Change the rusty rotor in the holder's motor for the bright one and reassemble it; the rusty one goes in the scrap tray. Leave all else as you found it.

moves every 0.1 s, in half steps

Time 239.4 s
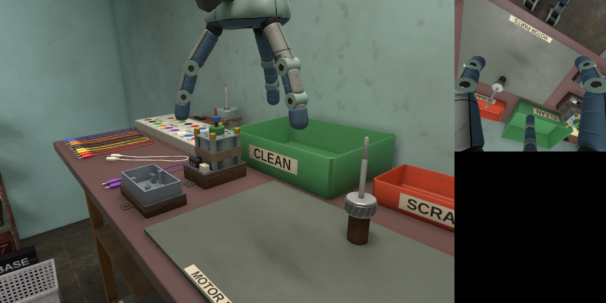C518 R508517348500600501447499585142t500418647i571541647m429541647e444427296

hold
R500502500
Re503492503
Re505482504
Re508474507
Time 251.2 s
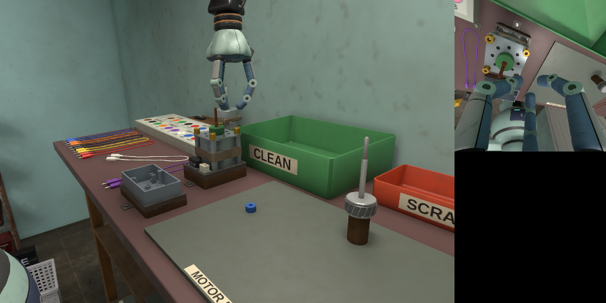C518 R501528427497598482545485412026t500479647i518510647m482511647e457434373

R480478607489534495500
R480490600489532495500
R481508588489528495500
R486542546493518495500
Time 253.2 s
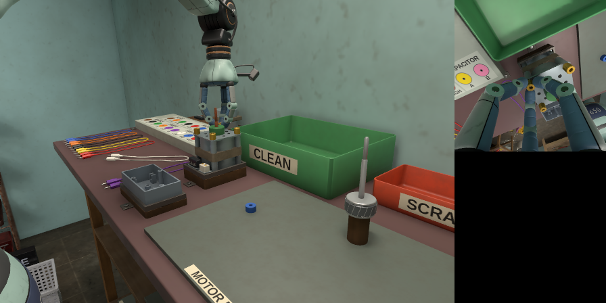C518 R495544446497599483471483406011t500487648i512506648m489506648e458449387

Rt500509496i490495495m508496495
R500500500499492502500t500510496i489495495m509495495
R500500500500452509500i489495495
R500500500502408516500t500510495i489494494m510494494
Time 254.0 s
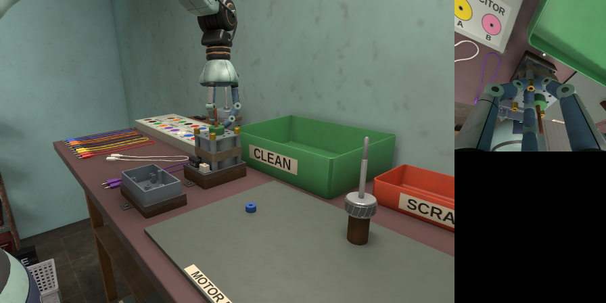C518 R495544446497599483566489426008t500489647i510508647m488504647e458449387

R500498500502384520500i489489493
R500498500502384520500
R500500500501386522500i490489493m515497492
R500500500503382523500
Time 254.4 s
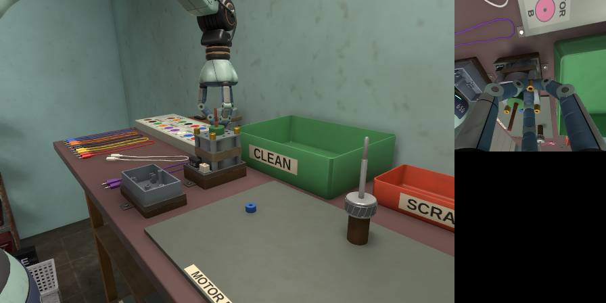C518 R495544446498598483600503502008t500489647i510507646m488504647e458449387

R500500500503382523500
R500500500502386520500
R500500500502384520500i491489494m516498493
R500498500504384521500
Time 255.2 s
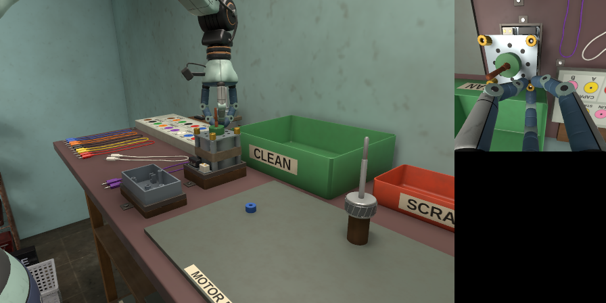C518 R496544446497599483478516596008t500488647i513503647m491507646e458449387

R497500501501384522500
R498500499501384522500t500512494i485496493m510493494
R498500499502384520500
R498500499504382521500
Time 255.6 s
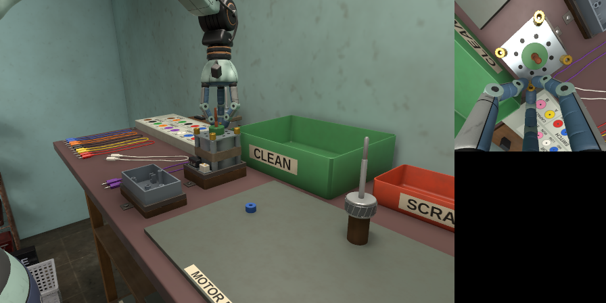C518 R496544446497598483410505543008t500488647i513504647m491507646e458449387

R500500500502386520500
R500500500502384520500
R498500499502384520500i485494492m511492494
R498500499502390520500t500508496i489495494m508494495
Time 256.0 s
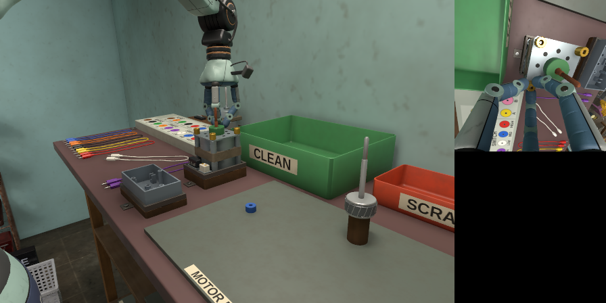C518 R496544446497598483409491460008t500489647i512505647m490507646e458449387

R500500500499412517500t500503499i496498499m503498499
R500500500495450511500t500499500i501500500m500501500
R499500502487518499500t500497500i503501500m498502500
R499502502481582483500t500495499i505502499m497503499
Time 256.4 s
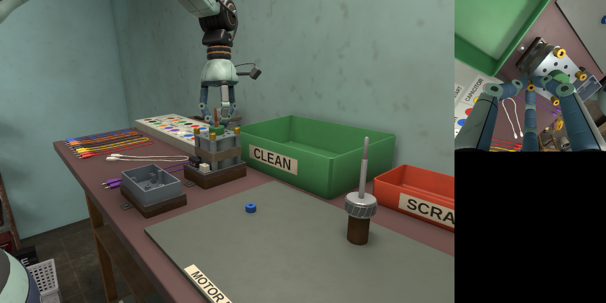C518 R495544446496598478427482434012t500487647i514505648m488507647e458452389

R500502500485608474500t500491499i507505499m492505499
R500500500491612470500i506505499m494503500
R501498498495612467500t500495501i503504500
R502500501497614468500t500499500i500502500
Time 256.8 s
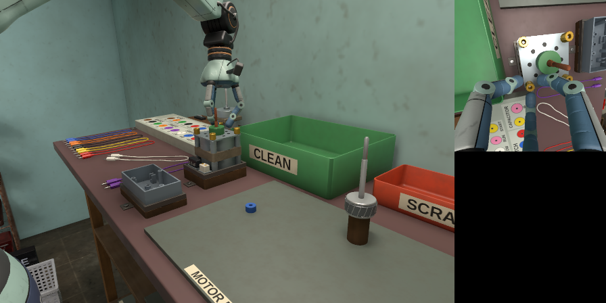C518 R495544446496596473401499512027t500478646i520510647m482511646e459455391

R502500501497612468500
R500500500495614467500
R500500500496612470500m500499500
R500500500497614468500
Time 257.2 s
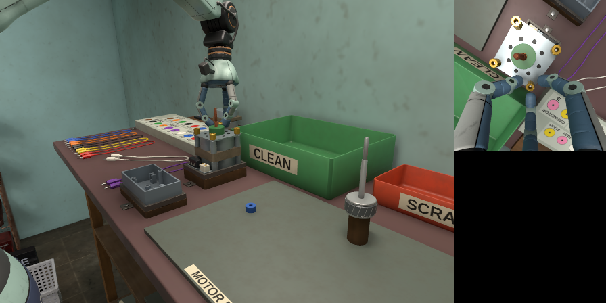C518 R495544446496596474445520581027t500479646i519511647m482511646e459455391

R500500500495614467500
R500500500494614469500
R500500500496614470500
R500500500497614468500
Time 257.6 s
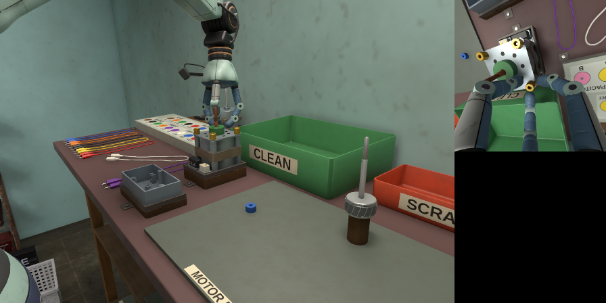C518 R495544446495596474529527592026t500479646i519511647m482510646e459455391

R500500500495614467500
R500500500495612467500
R500500500495614467500
R500500500497612468500
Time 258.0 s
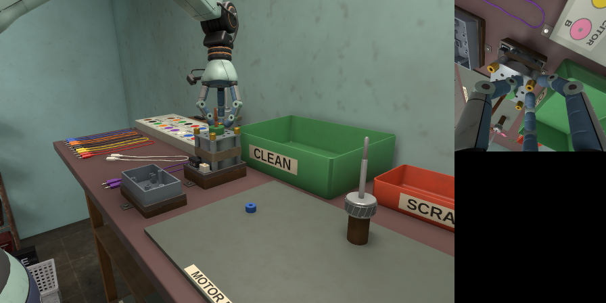C518 R495544446496596473592514536026t500479646i519511647m482510646e459455391

R500500500497614468500
R500500500497614468500
R500500500495614467500
R500500500495614467500
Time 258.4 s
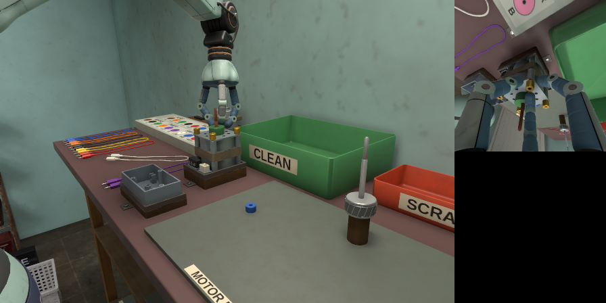C518 R495544446496596473588491453026t500479646i519511647m482510646e459455391

R500500500497612468500
R500500500497616468500t500504500i495497500m503498500
R500500500500614470500
R501500498502608470500m504498501
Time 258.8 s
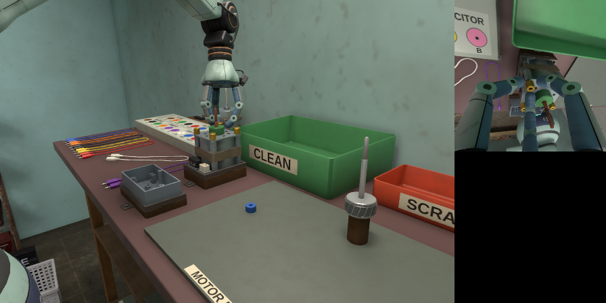C518 R495545446496597475520476405021t500482646i516509647m484509646e459455390

R499498497508586477500t500504500i495497499m504498500
R499500497511558485500t500504500i495497500m504498500
R499498497508530492500t500504500m505497500
R500500500t500504500i496498500
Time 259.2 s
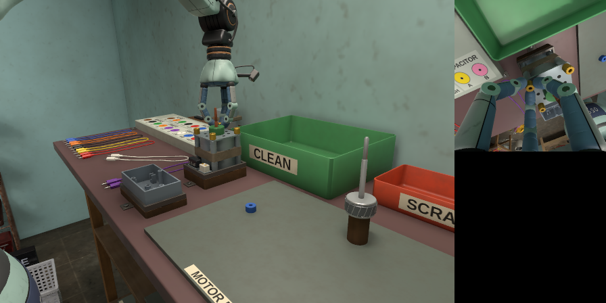C518 R495544446497598482471482406012t500486646i512507647m487507647e458450387

Rt500501500i498499499m501499499
Rt500504498i493496496m506497496
R500500500502492501500t500506497i490494494m509495494
R499500502503452508500
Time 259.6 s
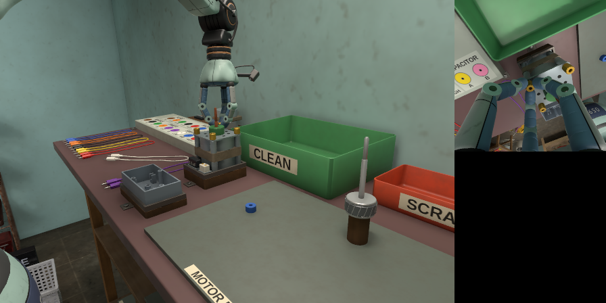C518 R495544446497598483473483405010t500487646i510506647m488507646e458449387

R499500502502408516500t500505497
R499500502502388520500t500506497i491493494m510495495
R499500502504384521500i490492494m511494494
R499500502504384521500t500507496i489492493m512493493
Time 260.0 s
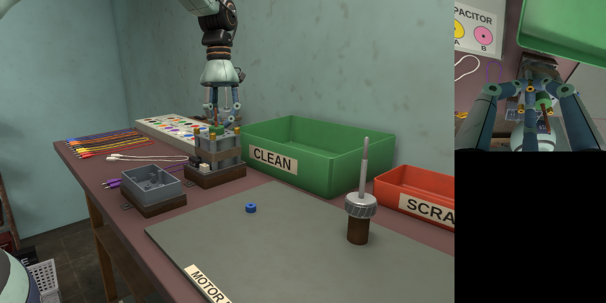C518 R496544446497598483547486413009t500488646i509507646m488507646e458449387

R499498502504382521500
R499500502501382522500
R497500501501384522500i491492494m513494493
R497498501504382521500
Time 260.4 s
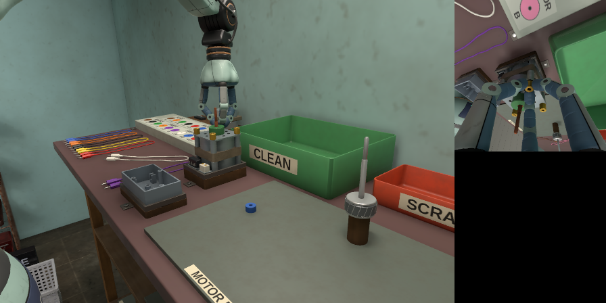C518 R495545446497598483598499481009t500487646i508507645m488506646e458450387

R497498501504384521500
R498498499502384520500
R498500499501382522500
R498500499501384522500t500508496i492491495m513495493
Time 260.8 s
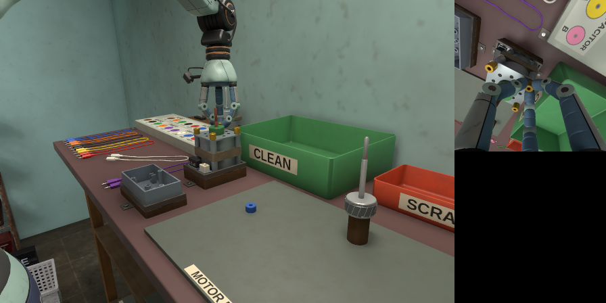C518 R495544446498599483577513562008t500487646i508506645m488505646e458449387

R498498499503382523500
R498498499504384521500
R499498497502386520500
R499498497502384520500
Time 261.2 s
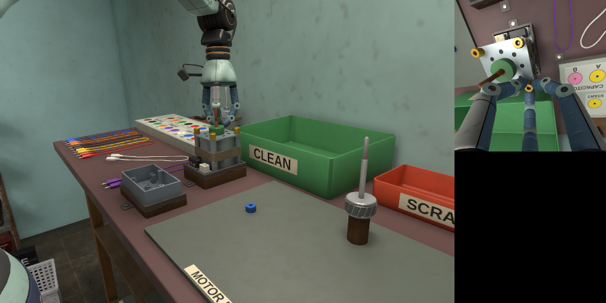C518 R495544446497599483500517599008t500486646i509505646m489506646e458449387

R500500500502382520500
R501500498502382520500
R501498498501382522500t500509495m510496495
R501498498501386522500
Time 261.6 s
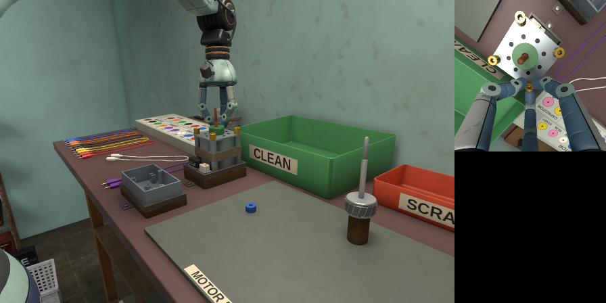C518 R495544446497598483422509562008t500486646i510505646m490506645e458449387

R501500498504384521500
R501500498504384521500
R502500501502382520500
R502500501502382520500i490492493m509494495
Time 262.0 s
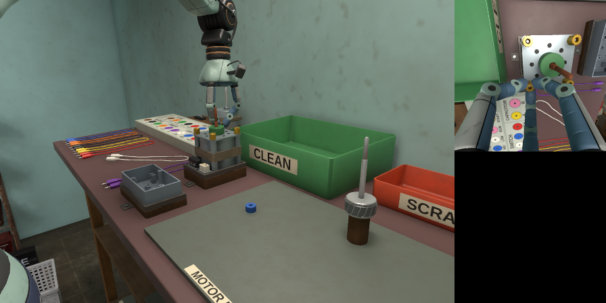C518 R495544446497598483402494481008t500487645i511505647m490507645e458449387

R502500501502388520500t500506497i492493494m507495496
R502500501501410518500t500502499i497498498m502498499
R501500503495450511500t500498500i501500500m499500500
R501500503488520497500t500496500i502501500m498501500
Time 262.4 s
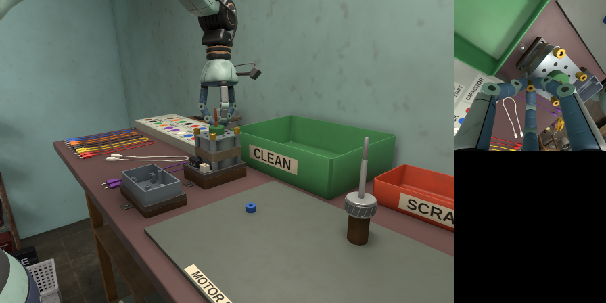C518 R495544446497598481434483427010t500487645i511507647m489507646e458451388

R500500504483580484500t500494501i504502500m496502500
R501500503485610474500t500493501i507504499m494503500
R500500500489616469500t500496501i508505499
R498500499495616467500i505503500
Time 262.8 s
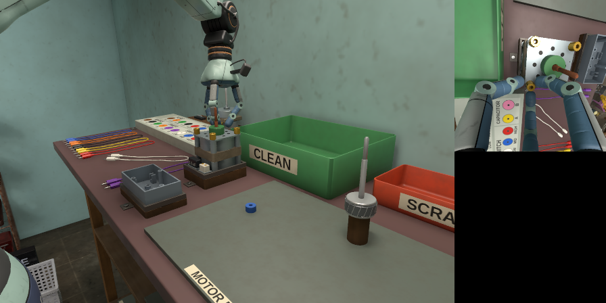C518 R495544446495596473401493490023t500480646i517510646m484510646e459455391

R500500500497612468500i501501500
R500500500496612470500t500499500
R500502500494614469500
R500500500495614467500
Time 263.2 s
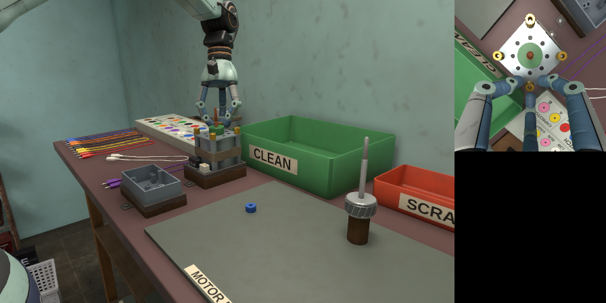C518 R495544446495596474429515568026t500479646i519511646m483511646e459455391

R500500500495612467500
R500500500496612470500
R500500500496614470500
R502498501497614468500
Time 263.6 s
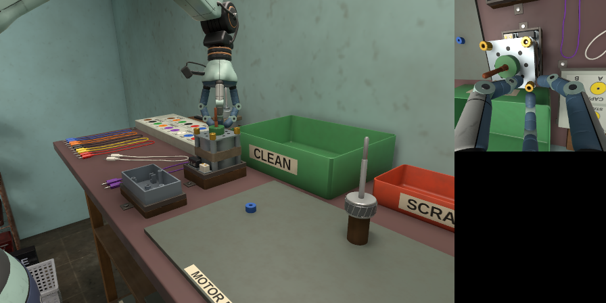C518 R495544446495596474508527596026t500479646i518511646m483511646e459455391

R500500500495614467500
R500500500495614467500
R500500500495614467500
R500500500497612468500
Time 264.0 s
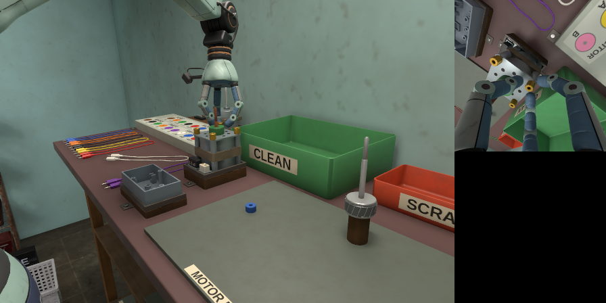C518 R495544446496596473582518554026t500479646i518511646m483511646e459455391

R500500500497614468500
R500500500497614468500
R500500500496612470500
R500500500496612470500
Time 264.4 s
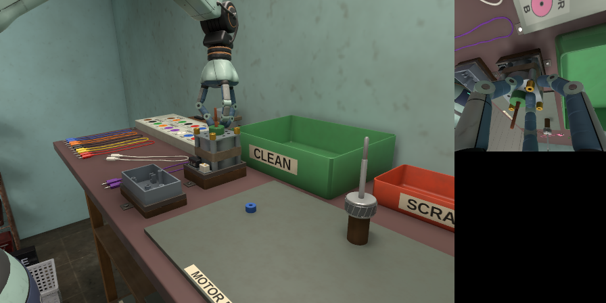C518 R495544446496596474596497473026t500479646i518511646m483511646e459455391

R500500500495612467500
R500500500495616467500
R500500500497614468500t500504500i496498500m503498500
R501500498498614469500
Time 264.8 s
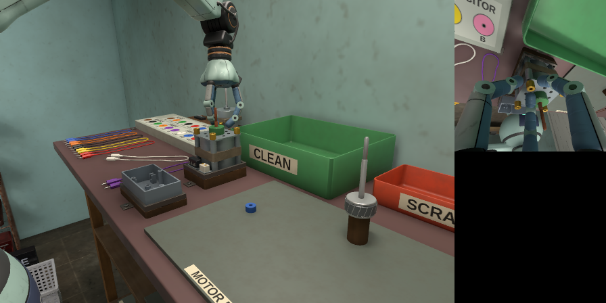C518 R495544446496596474540478411025t500479646i518510646m483511646e459455391

R501500498502608470500t500504500
R499500497508584477500t500504500i496498500m503498500
R499498497513558484500t500504500i496498500m503498500
R499498497509528493500t500504500i496498500m503498500
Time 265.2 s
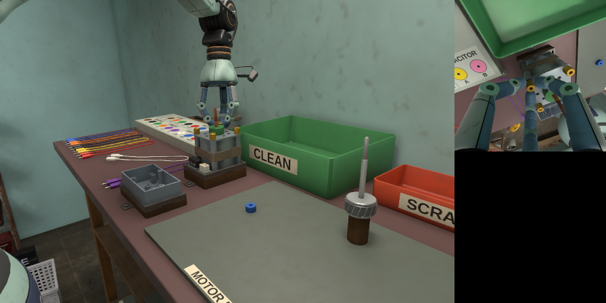C518 R495544446497598481475481405015t500485646i513508646m486508646e458450388

R500500500503510497500t500504500i496497500m503498500
Rt500499500i496497500m503498500
Rt500501500i500499500m499500500
R498500499499490502500t500503498i495497496m504497497
